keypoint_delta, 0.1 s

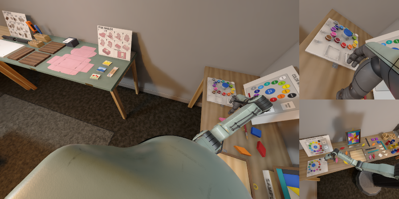R 610 683 404, 1 100 1, 55 -1 84, 83, tips 19 2 149, 30 105 150, 8 104 150, -13 48 80. Base. Camera 765, 0 82 57, 100 0 0

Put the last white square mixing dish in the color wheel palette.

R484501464495499513501502482t500509500i500496500m499497500r500500500 B500500500
